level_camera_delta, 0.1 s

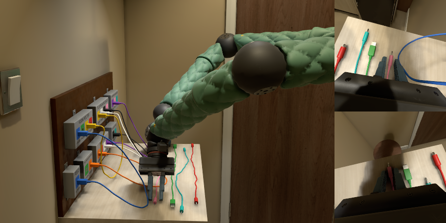R -9 484 1621, 4 80 60, 100 0 -6, 22. L -37 484 1057, -3 80 -60, -100 0 5, 22. Base. Camera 1300, 0 20 98, 100 0 0

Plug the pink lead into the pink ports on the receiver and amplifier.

R500500500500500500478 L500500500500500500478 B500500500
